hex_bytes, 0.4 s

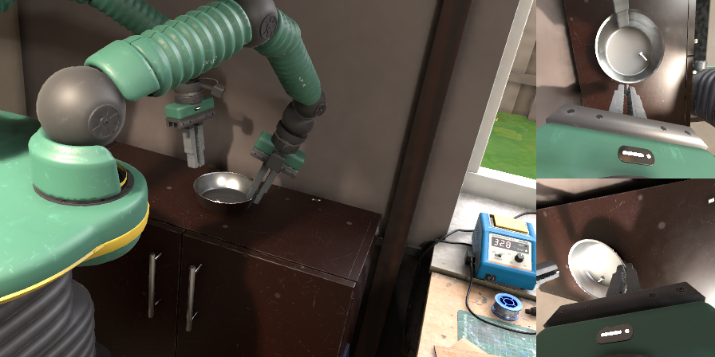R 41 620 1121, -34 94 6, 92 35 -16, 7. L -103 578 1180, 17 98 -8, -62 4 -78, 10. Base. Camera 651, 5 45 89, 99 -11 0

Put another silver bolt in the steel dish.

800800800800800800F3EA557479B382290284AEE8800800800
